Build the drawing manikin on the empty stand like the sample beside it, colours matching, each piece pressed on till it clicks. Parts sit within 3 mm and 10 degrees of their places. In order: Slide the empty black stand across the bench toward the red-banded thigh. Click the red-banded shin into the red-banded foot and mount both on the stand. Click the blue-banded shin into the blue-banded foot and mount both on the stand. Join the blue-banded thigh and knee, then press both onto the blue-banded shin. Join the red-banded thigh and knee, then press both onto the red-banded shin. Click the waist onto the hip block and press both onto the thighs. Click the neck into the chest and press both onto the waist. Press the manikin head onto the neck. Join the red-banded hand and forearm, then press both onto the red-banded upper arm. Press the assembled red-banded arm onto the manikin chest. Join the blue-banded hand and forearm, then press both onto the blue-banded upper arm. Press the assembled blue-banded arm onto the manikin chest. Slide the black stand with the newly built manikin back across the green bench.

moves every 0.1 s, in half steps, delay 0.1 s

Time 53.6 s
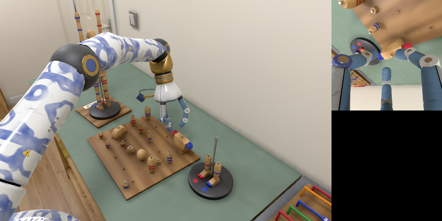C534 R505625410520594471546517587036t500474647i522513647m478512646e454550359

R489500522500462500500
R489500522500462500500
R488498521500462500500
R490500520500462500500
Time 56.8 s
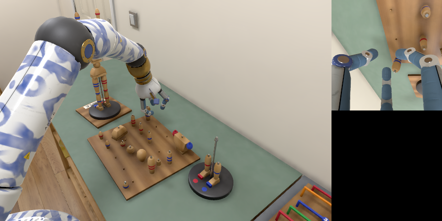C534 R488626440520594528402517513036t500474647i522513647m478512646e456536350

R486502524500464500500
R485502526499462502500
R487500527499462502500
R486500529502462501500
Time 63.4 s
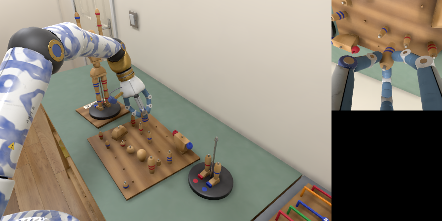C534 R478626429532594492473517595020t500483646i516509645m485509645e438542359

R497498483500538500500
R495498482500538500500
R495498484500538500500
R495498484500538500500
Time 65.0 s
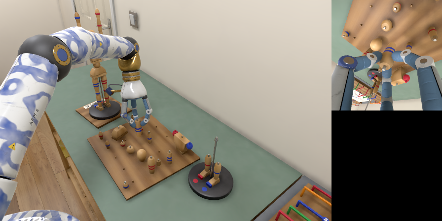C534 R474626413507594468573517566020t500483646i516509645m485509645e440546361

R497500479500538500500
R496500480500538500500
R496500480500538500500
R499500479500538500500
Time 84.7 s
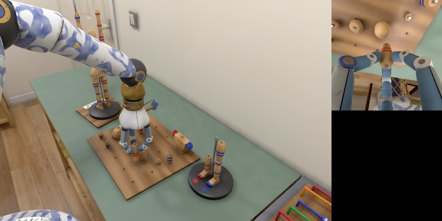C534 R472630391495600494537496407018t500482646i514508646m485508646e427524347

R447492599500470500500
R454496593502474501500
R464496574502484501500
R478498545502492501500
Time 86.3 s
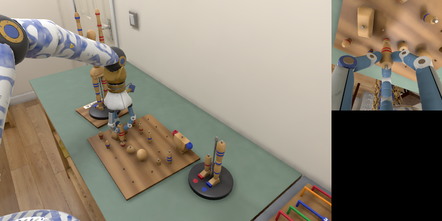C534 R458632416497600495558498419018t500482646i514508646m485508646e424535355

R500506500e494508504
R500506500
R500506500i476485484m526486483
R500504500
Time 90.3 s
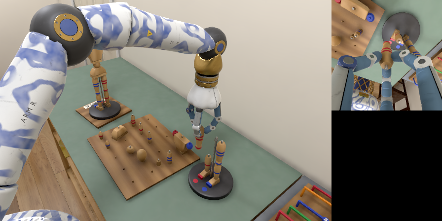C534 R524610384497600496558499419018t500482645i514508646m485508646e458530345

R531488482
hold
hold
hold
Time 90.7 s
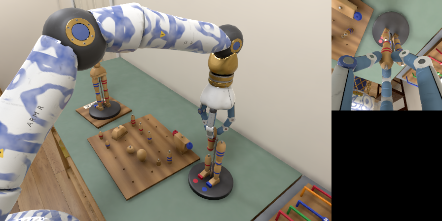C534 R532607379498600497558499419018t500482645i514508646m485508646e464531343

hold
hold
R499510502
R499520502
R499522502
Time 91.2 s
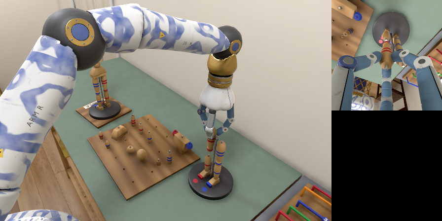C534 R532608380498600497558499419018t500482645i514508646m485508646e463531343

R498518499
R498510499
hold
hold
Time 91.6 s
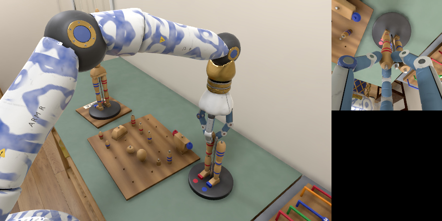C534 R532612380498600497558499419018t500482645i514508646m485508646e464532344

hold
R500500500
R500504500
R500506500
R500506500
R500506500
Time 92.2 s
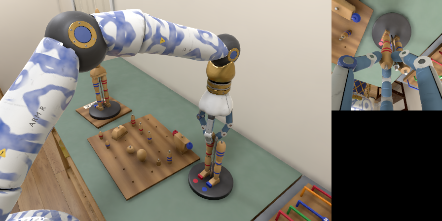C534 R532612380498600497558499419018t500482645i514508646m485508646e464532344

R500506500
hold
hold
hold
R500510500
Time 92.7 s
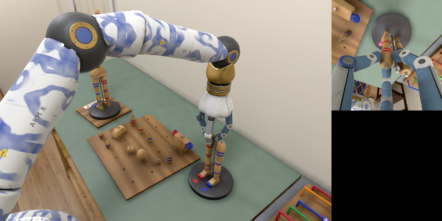C534 R532613380498600497558499419018t500482645i514508646m485508646e464533344

R500522500
R500524500
R500526500
R500528500
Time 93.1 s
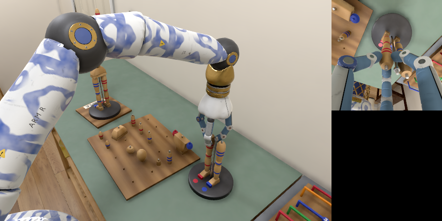C534 R532615380498600497558499419018t500483645i514508645m485508646e464533344

R500526500
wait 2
R500514500
R500502500
R502498501
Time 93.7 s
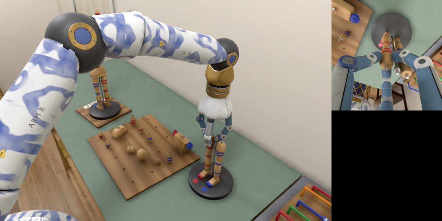C534 R532615380498600497558499419018t500483645i514508645m485508645e464533344

R500496500
R500496500
R500496500
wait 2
Rt500510496i486492493m514492493
Rt500501500i499500500m501500500
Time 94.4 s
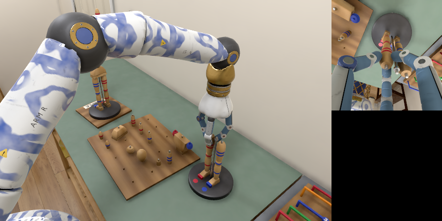C534 R532614380498600497558499419018t500482646i514508646m485508646e464533344

Rt500499500i501500500m499500500
Rt500499499i501501499m499501499
Rt500498499i501501499m499501499
Rt500498499i502501499m498501499
Rt500493500i507504500m493504500
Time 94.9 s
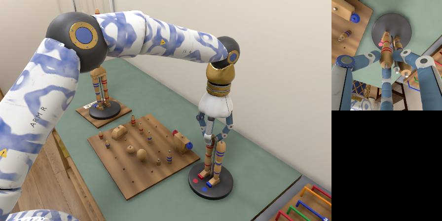C534 R532614380498600497558499419024t500479646i517510646m483510646e464532344

Rt500494501
Ri505503501
hold
R500490500
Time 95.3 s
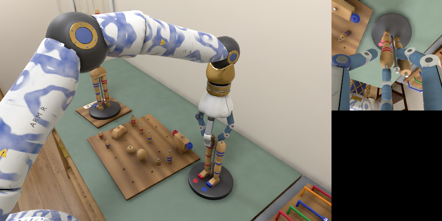C534 R532614380498600497558499419038t500473646i523513646m477513646e464532344

R500470500t500499500
R498458499
R497458501500498500500
R485472513500496500500
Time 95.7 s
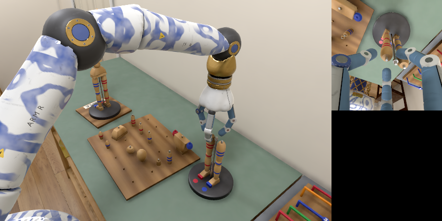C534 R532608380498600497558499419039t500472646i523514647m476514646e463531343

R468492529498494499500
R445514540497490501500
R425532543497486501500e452498521
R416544539499484502500e444496519
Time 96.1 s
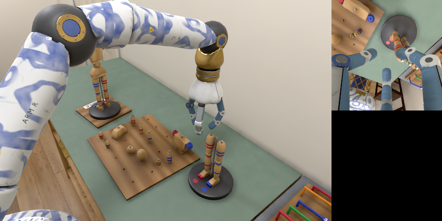C534 R523607386498600495563498422039t500472646i523514647m476514646e459530344

R412552535499482502500
R412554530497482501500
R411552532498482499500
R412550535498482499500
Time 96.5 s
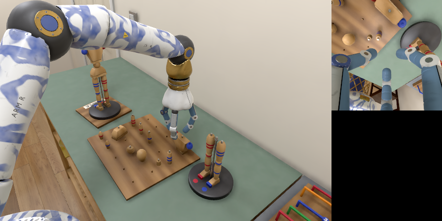C534 R505618393498600494572497431039t500472646i523514647m476514646e448529348

R411550536499482502500
R412550535499482502500
R411550532497482501500
R411550532498482499500
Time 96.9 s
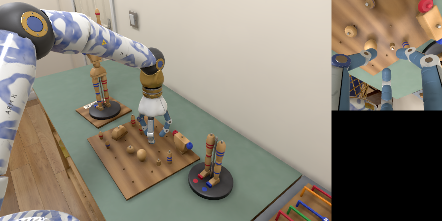C534 R486629400499600493581496441039t500472646i523514647m476514646e439530351

R413550533500484500500
R422544531500488500500
R439532524499492502500
R462520515
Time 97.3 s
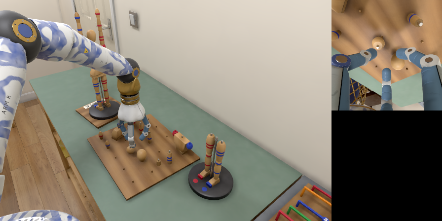C534 R469639407500600491586495450039t500472646i523514647m476514646e430534354

R484508505500498500500
hold
hold
hold
R503506499
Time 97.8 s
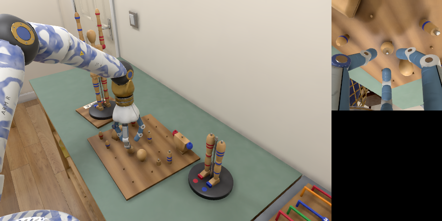C534 R466640408500600491587495451039t500472646i523514647m476514646e428535355

R503514499
R501522498
R501528498
R500528500
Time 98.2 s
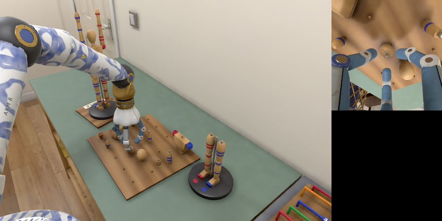C534 R466644408500600491587495451039t500472646i523514647m476514646e429537356

R500526500
R500520500
R501512498
R500506500
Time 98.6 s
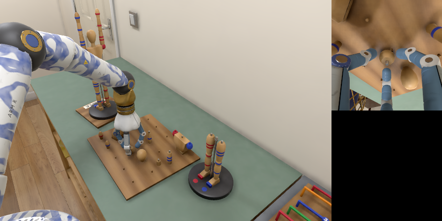C534 R466649408500600491587495451039t500472646i523514647m476514646e429539358

R500502500
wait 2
Rt500504500i496497500m504498500
hold
Rt500504500i495497500
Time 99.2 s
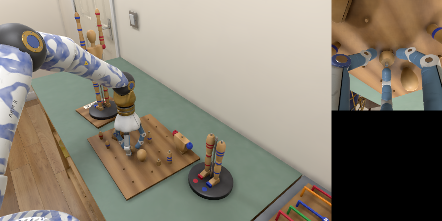C534 R466649408500600491587495451038t500473646i523513647m477513646e429540358

Rt500504500i495498500m504498500
Rt500504500i495498500
Rt500504500i495497499m504498500
Rt500504500i495497499m504498500
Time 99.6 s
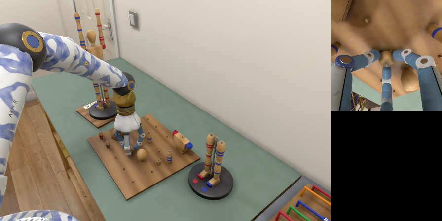C534 R466649408500600491587495451026t500478646i517510647m481511646e429540358

Rt500504498i494496497m505497498
Rt500512494i485491491m515491491
Rt500519490i476486484m524486485
R500492500t500520489i475485482m525486483
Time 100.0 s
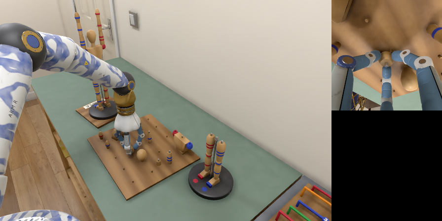C534 R466649408500600491587495451023t500480646i516509647m482510647e429540358

R499478502500496500500i475485483m524486484
R492470512500488500500t500519490
R483468530500478500500
R475472541500470500500
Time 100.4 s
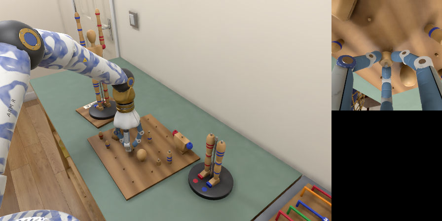C534 R465646409501600491589495454021t500481645i514509646m483509645e429538357

R473474545500464500500
R474476543502462501500
R475474541502462501500
R474474543502462501500
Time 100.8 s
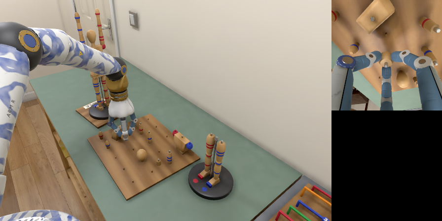C534 R461641416503600492596495474021t500481645i514509646m483509645e428539358

R473474545500460500500
R473476545500464500500
R474478543502470501500
R480484532502480501500
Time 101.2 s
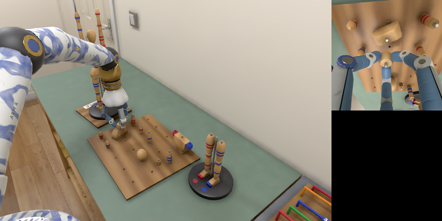C534 R455636426505600493600496502021t500481645i514509646m483509645e427542360

R490492515500490500500
hold
hold
hold
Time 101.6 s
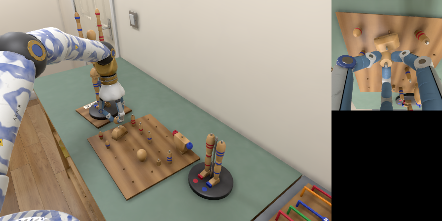C534 R452633431505600494599496514021t500481645i514509646m483509645e427545361

R501510503
R500520504
R501522503e493514505
R500518500
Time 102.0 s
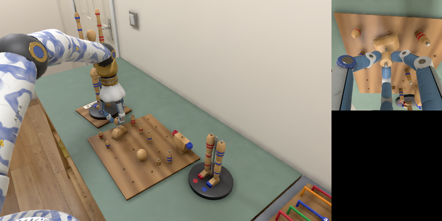C534 R452635432505600494599496514021t500481645i514509646m483509645e428546361

R500510500i476485484m525487484
R500504500
hold
hold
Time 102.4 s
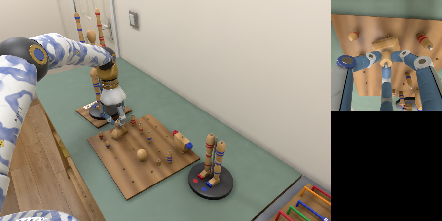C534 R452637432505600494599496514021t500481645i515509646m484509645e427548362

R498502499
R498504499
R498506499
R500506500
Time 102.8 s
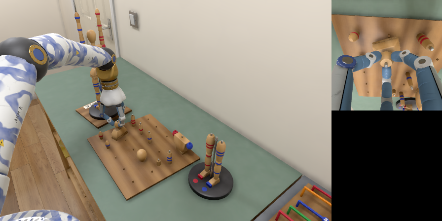C534 R452638432505600494599496514021t500481645i515509646m484510645e427548362

R500506500
R500506500
hold
hold
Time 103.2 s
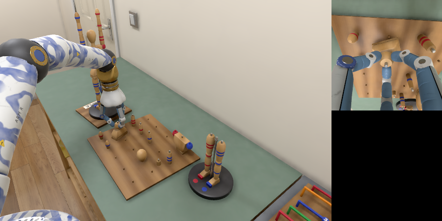C534 R452639432505600494599496514021t500481645i515509646m484510645e427548362

hold
R500512500
R500522500
R500524500
R500528500
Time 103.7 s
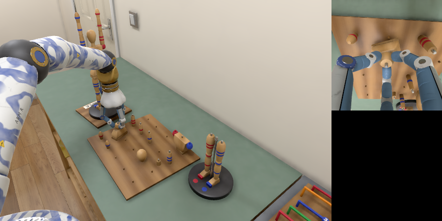C534 R452640432505600495599495514021t500481645i515509646m483510645e427549363

hold
R501524498
R501510498
R501494498
R500486500
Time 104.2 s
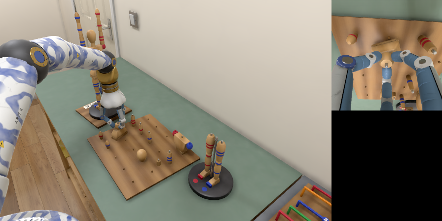C534 R452640432505600495599495514021t500482645i514509646m483510645e427549363

R500478500
R501480498
R501486498
Ri475485483m524486485
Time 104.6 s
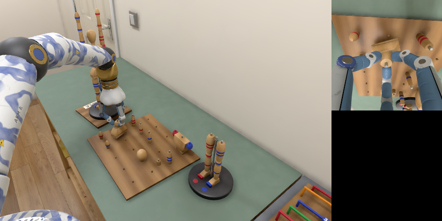C534 R452637432505600494599496514021t500481645i515509646m484510645e427547362

hold
hold
R517488488500494500500
R537476474500488500500
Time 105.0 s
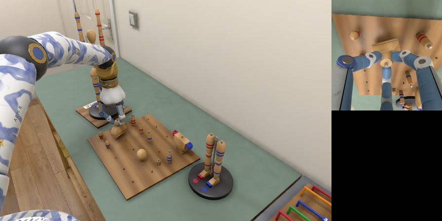C534 R452636432505600494599496514021t500481645i514509646m483510645e427547362

R560462456502480501500
R574452445500474500500
R580446441500468500500
R580448441500464500500
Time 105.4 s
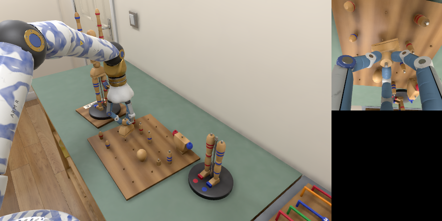C534 R463629424506600496596495527021t500481645i514509646m483510645e431537356

R577450442500464500500
R576452446500464500500
R573454447498462499500
R570456448498462499500
